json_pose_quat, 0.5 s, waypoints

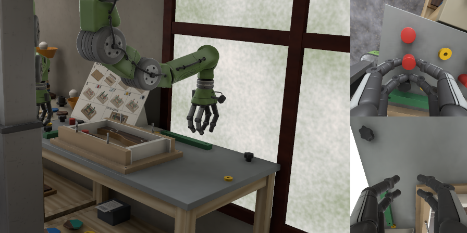R 540 -200 894, 0 0 -100, -100 0 0, 36, tips 18 -26 146, 18 26 147, -18 26 146, -18 -26 146. L 294 474 810, 0 0 -100, 97 26 0, 23, tips 18 19 147, 18 -19 146, -18 -7 143, -18 7 143. Base. Camera -701 -1202 1333, 71 66 -24, 68 -73 4
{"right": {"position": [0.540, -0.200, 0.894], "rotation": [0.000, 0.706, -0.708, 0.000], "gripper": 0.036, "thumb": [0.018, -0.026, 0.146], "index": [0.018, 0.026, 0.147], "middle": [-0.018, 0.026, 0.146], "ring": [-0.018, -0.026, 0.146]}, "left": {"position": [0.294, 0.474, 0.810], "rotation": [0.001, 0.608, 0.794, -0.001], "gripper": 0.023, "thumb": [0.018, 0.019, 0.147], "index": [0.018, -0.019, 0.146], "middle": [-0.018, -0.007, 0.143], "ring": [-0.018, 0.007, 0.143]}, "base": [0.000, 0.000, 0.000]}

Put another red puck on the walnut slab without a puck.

{"right": {"middle": [-0.018, 0.027, 0.146], "ring": [-0.018, -0.027, 0.147]}, "left": {"position": [0.326, 0.434, 0.863], "rotation": [0.001, 0.699, 0.715, 0.001], "gripper": 0.008, "thumb": [0.018, 0.010, 0.143], "index": [0.018, -0.006, 0.141], "middle": [-0.018, -0.007, 0.142], "ring": [-0.018, 0.007, 0.142]}}
